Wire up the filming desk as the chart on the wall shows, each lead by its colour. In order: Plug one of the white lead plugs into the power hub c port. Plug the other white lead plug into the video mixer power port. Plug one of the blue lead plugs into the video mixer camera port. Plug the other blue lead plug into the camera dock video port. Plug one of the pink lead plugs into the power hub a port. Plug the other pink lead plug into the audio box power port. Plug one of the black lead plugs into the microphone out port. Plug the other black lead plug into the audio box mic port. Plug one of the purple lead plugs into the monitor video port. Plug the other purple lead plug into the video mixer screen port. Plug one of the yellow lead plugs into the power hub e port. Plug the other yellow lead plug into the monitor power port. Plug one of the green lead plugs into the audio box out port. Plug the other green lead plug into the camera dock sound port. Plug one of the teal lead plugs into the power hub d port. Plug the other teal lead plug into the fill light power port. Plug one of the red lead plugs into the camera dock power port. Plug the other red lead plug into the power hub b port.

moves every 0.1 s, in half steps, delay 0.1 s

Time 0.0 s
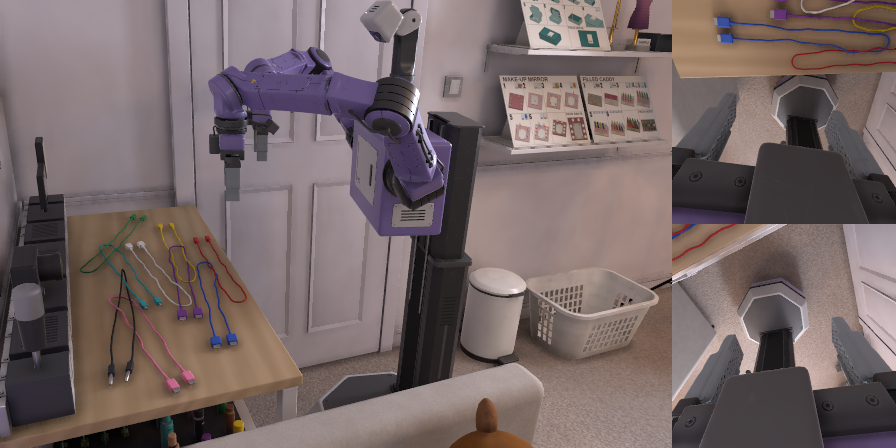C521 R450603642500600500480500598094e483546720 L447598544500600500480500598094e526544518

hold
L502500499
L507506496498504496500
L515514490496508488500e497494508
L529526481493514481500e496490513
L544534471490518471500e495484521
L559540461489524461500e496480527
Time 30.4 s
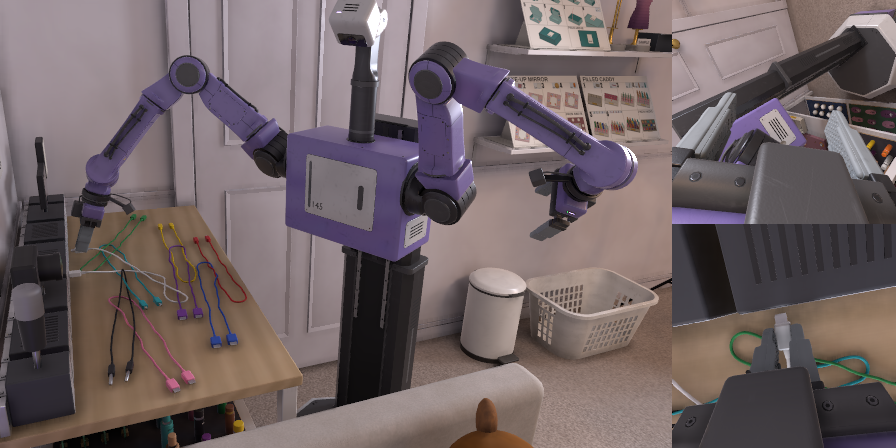C521 R337660595471595486459501591016e409546616 L607595524482567572479569430094e547527519

R483502493
R483500493
R483502493
R486502494
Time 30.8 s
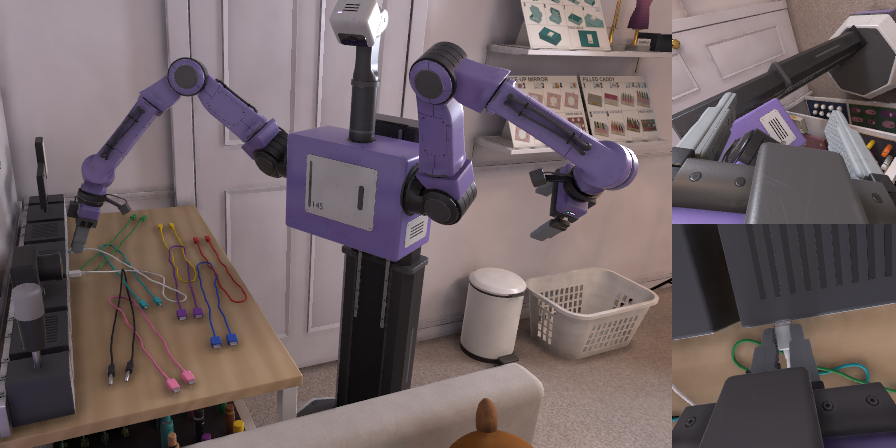C521 R335660595470595487459500591016e408547615 L607595524482567572479569430094e547527519

hold
hold
R480504492
R472506489
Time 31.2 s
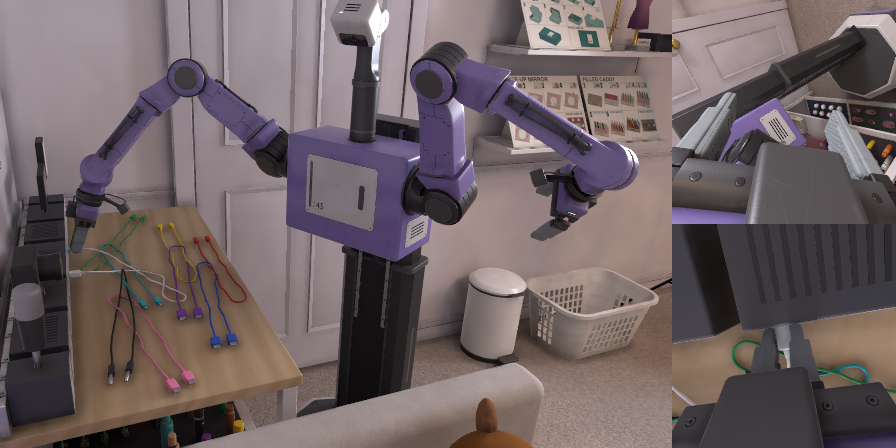C521 R335660594471595487459500591016e408548615 L607595524482567572479568430094e547527519

R471506488
R480506492
R489504496
R497500499
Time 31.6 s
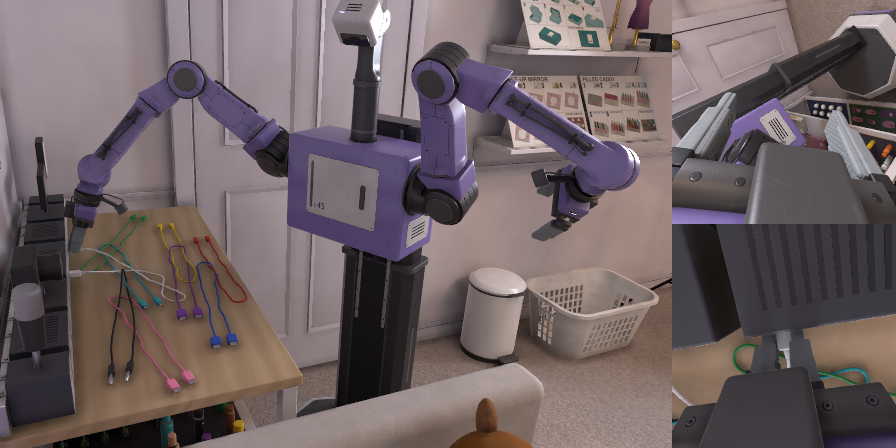C521 R334660594471595487459500591016e407549614 L608596524482567572479568430094e547527519

R500500500
R500500500
hold
hold
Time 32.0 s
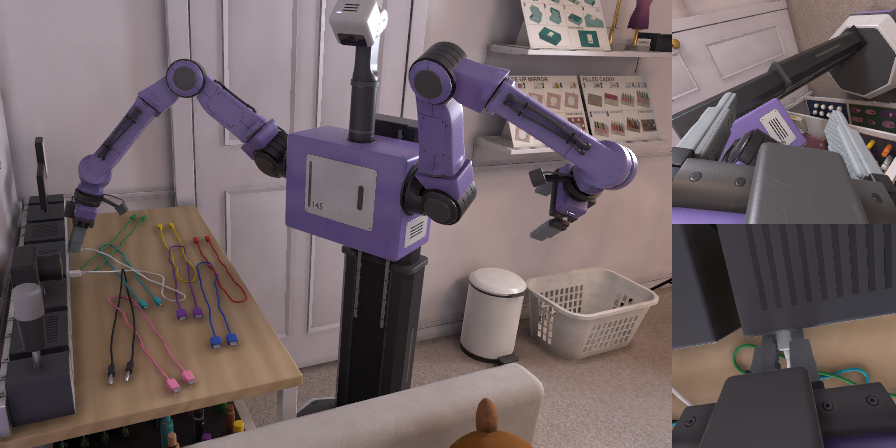C521 R334660594470595487459500591016e407548614 L607595524482567572479569430094e547527519

hold
R499500498500500500512
hold
hold
hold
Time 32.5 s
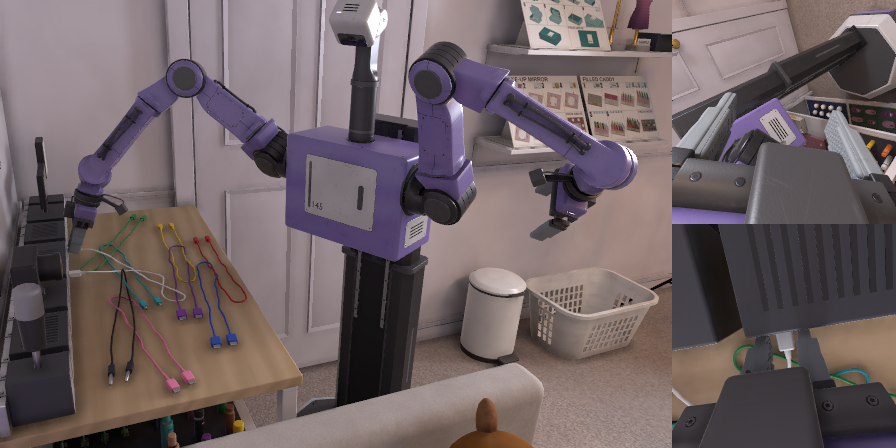C521 R334660594470595487459500591028e407548614 L607595524482567572479569430094e547527519

R504490503
R509476504
R524458499500498500500
R543444487500496500500
R568446466500488500500
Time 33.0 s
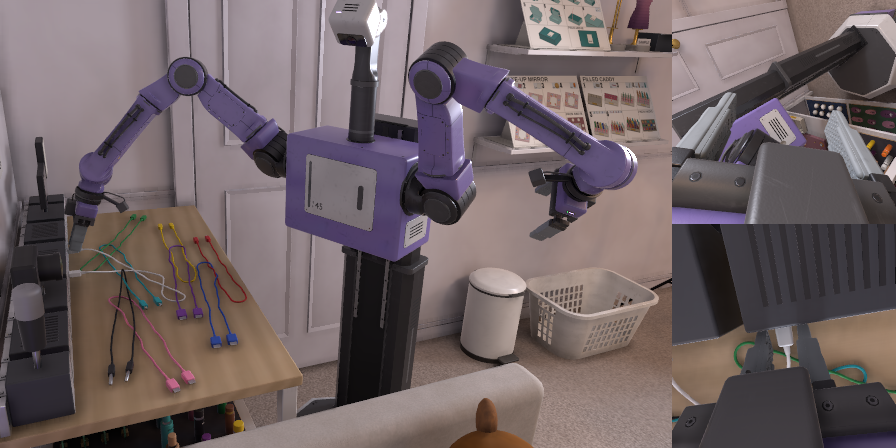C521 R335658594470595487459500591028e409546615 L607595524482567572479569430094e547527519

R591460441501478497500
R609478418501466497500
R618492405503456496500
R620500401503450496500
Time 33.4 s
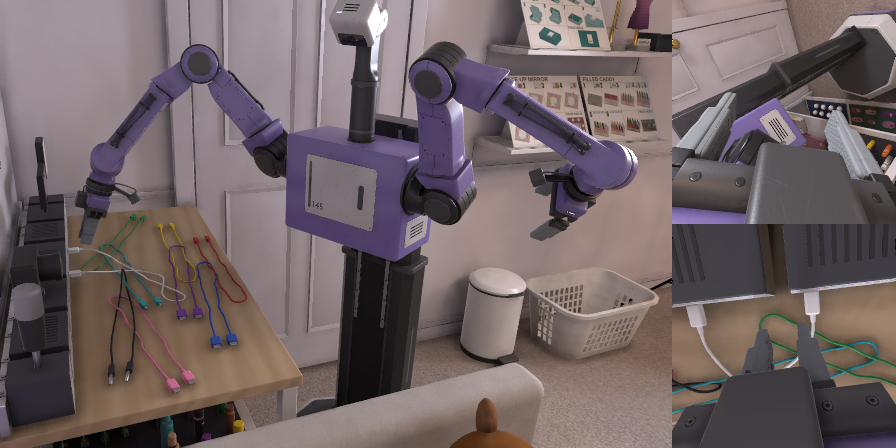C521 R346651587472595484451500587028e417538614 L607595524482567572479569430094e547527519

R622502400503446496500
R624502399501444497500
R624502399501444497500
R624502399501446497500
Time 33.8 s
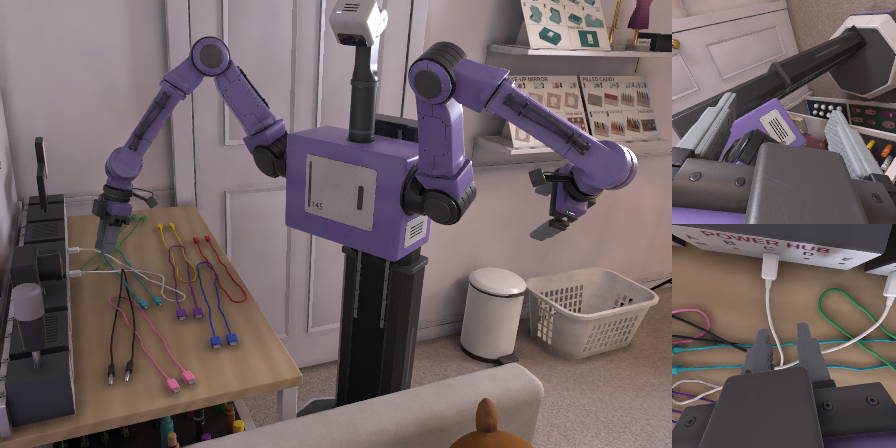C521 R364651572478595479430499571028e423534611 L607595524482567572479569430094e547527519

R624502399503446496500
R624502399503446496500
R624502399503444496500
R625502401503444496500
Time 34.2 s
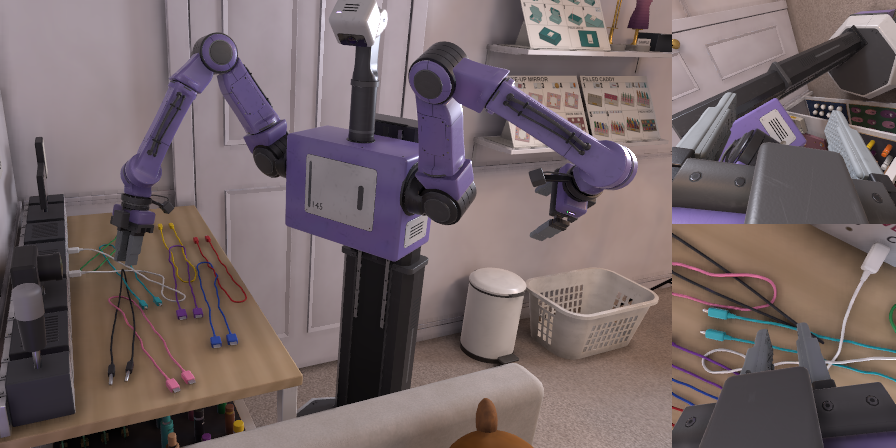C521 R382651557485596475413499549028e427532607 L607595524482567572479569430094e547527519

R623502402502444499500
R623504402504446498500
R623504402502446499500
R624502399504446498500
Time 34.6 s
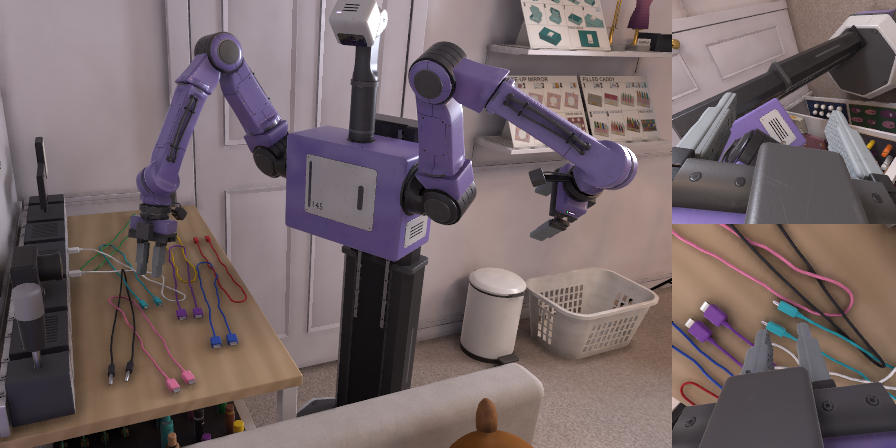C521 R401651543493596474403499523028e430531600 L607595524482568572479569430094e547527519

R624502399502446499500
R625502401502446499500
R623502402502446499500
R617502407502452499500
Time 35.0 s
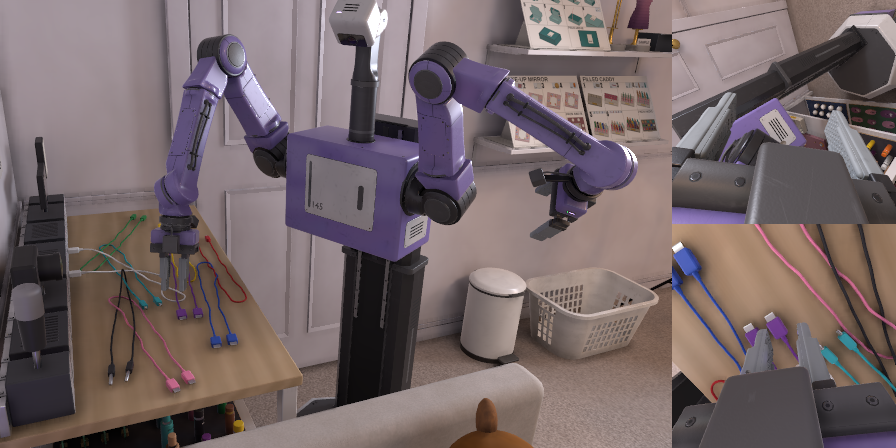C521 R419652528500597475400499495028e434532591 L607595524482567572479569430094e547527519

R606500413501460497500
R592500424501472497500
R576500437499482498500
R555500454499490498500
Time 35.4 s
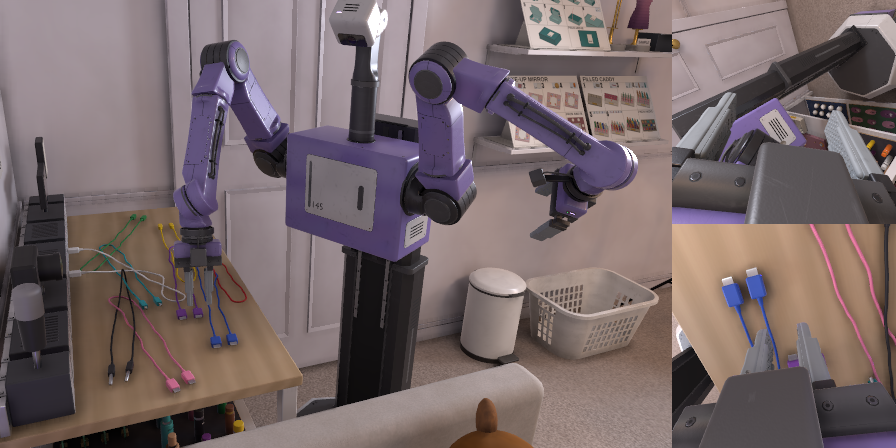C521 R435652515506597477404500473028e437535582 L607595524482567572479569430094e547527519

R535500471
R518500487
hold
hold
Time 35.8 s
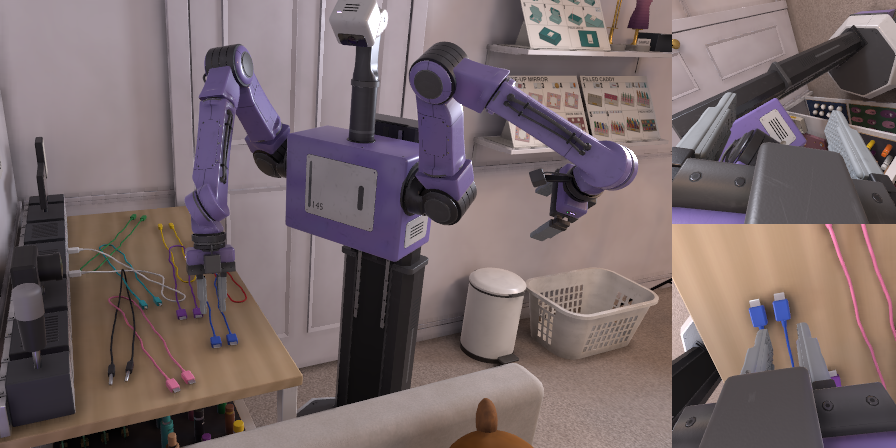C521 R442652509507597477405500469028e440536578 L607595524482567572479569430094e547527519

hold
R501524493503500501500
R503546487505500502500
R503568483506500504500
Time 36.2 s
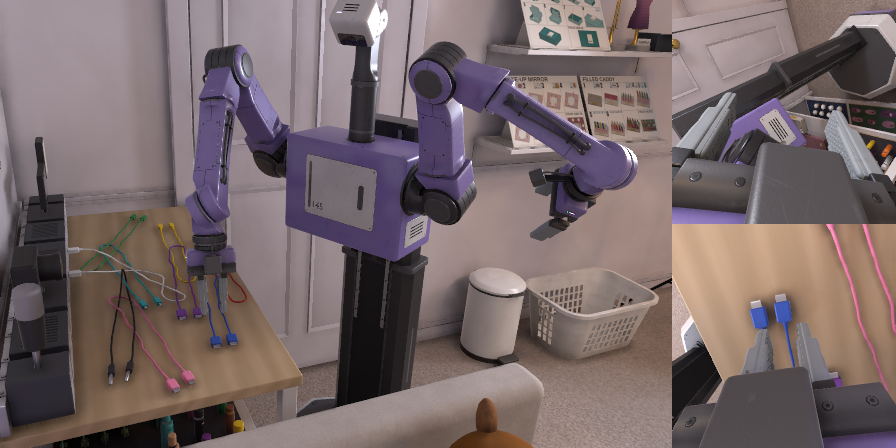C521 R442653509508597477405500469028e440536578 L607595524482567572479569430094e547527519

R504576482506500504500
R504570485
R504558489
R503538492
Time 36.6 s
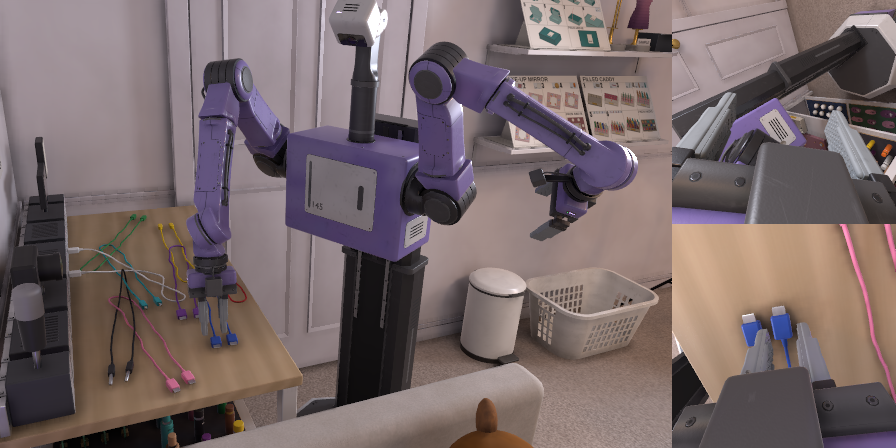C521 R443664506506598481405500469028e441543569 L607595524482567572479569430094e547527519

hold
hold
R500502500
hold
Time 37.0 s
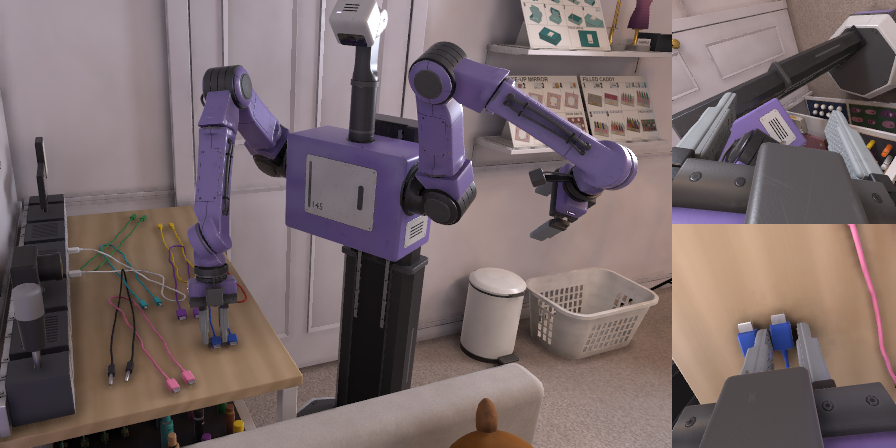C521 R443668506506598481405500469028e441546566 L607595524482567572479569430094e547527519

hold
R500498500500500500472
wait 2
R500500500
R497492504
R491474509
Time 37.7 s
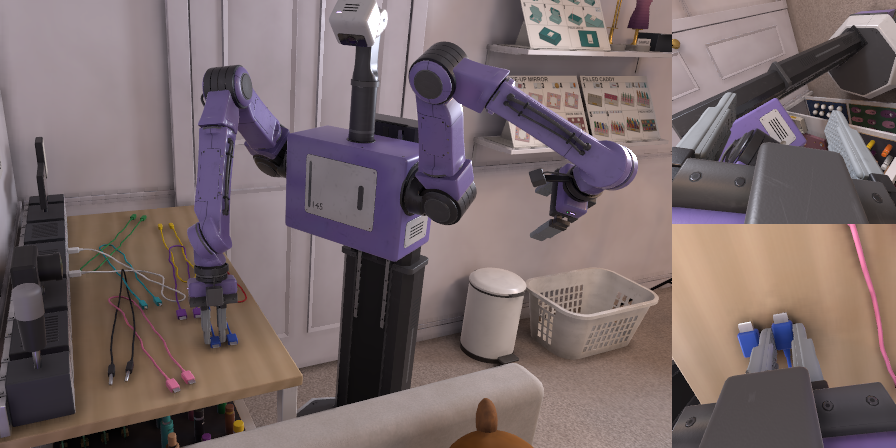C521 R443667506506598481405500469020e441546566 L607595524482567572479569430094e547527519

R482452518502502499500
R471428528502504499500
R455420543502510499500
R433422563500518500500
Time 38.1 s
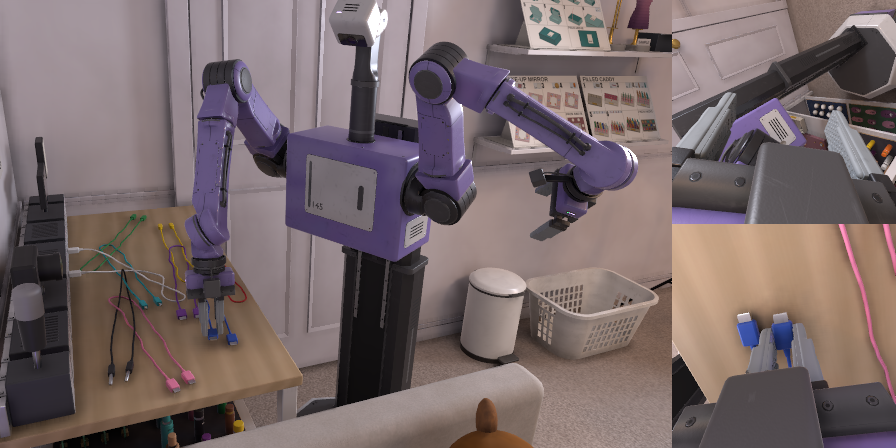C521 R441662507506598481405500470020e440542570 L607595524482567572479569430094e547527519

R414442582500528500500
R400464595500538500500
R392484602500544500500
R390494605500548500500
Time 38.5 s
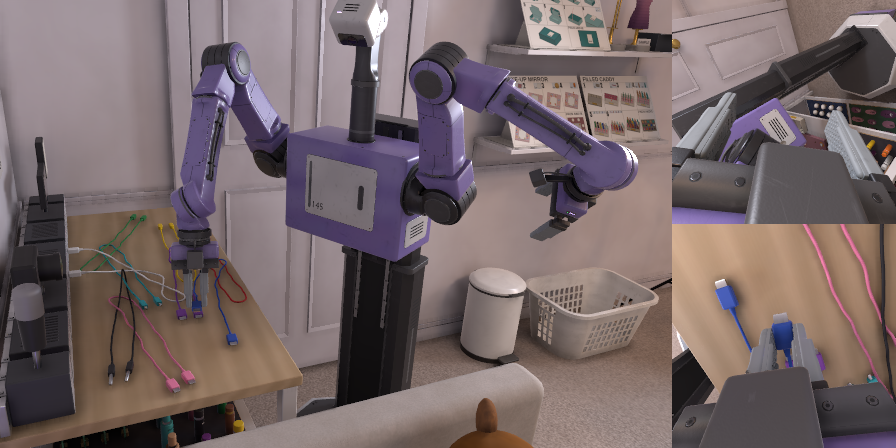C521 R430652518504598480402500481020e437535583 L607595524482567572479569430094e547527519

R388498606502548499500
R389500608502550499500
R387500609502548499500
R387500609501550502500
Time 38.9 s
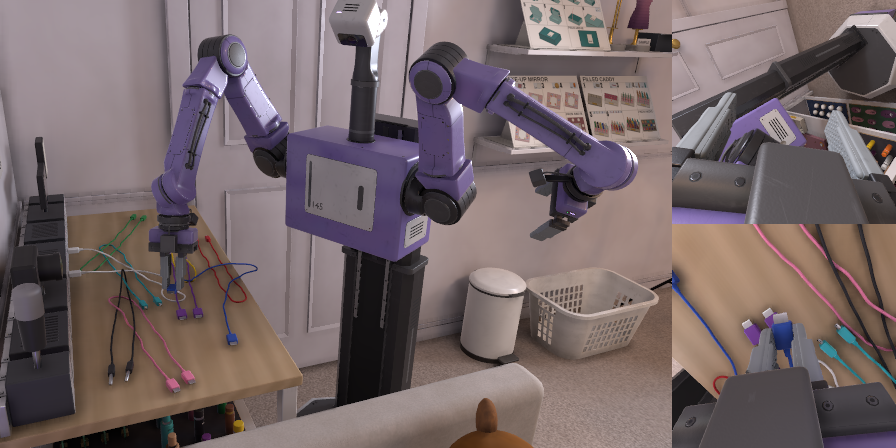C521 R414651533500598479400501505020e433532593 L607595524482567572479569430094e547527519

R387500609501548502500
R387500609501550502500
R387500609501550502500
R385500610501550502500
